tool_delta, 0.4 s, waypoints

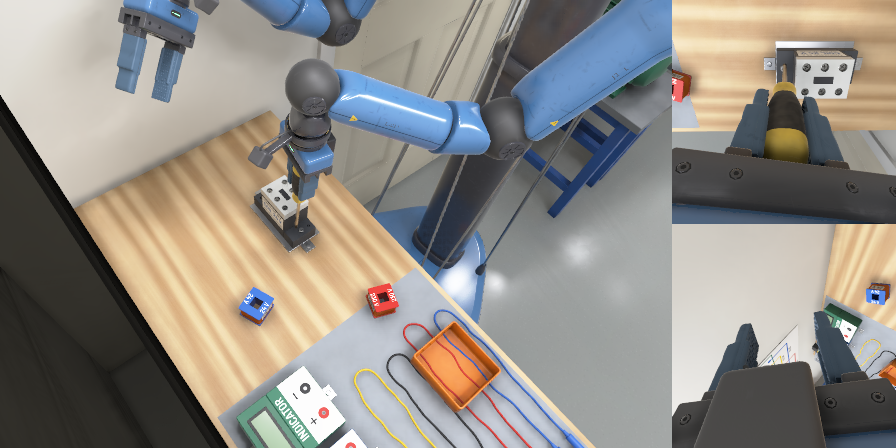R -222 532 544, -23 66 -71, 48 71 51, 56. L 6 715 524, -3 100 -1, -48 -1 87, 30. Base. Camera 911, 8 85 53, 100 -9 0

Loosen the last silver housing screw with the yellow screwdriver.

R500500500 L494504500501497519470 B500500500
